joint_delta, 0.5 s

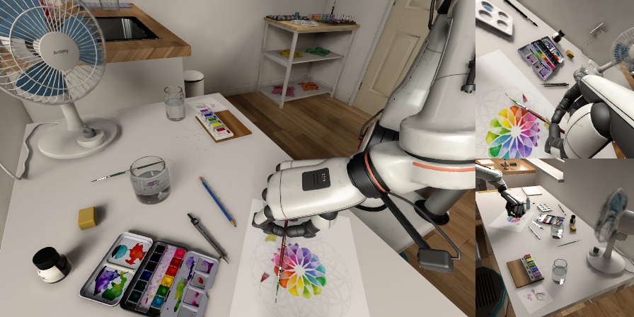R joints -30 -11 128 -65 77 60, 454 71 38, -13 -17 -98, 81 -59 0, 0, tips 24 56 155, 27 77 156, 9 64 89, -15 61 80, -31 57 75. Torso joints 241. Base. Camera 686 247 436, -41 -66 -63, -87 48 7

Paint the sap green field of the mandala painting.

R501494498500508489500t501505497i501495497r501500500l501500500 B500500500
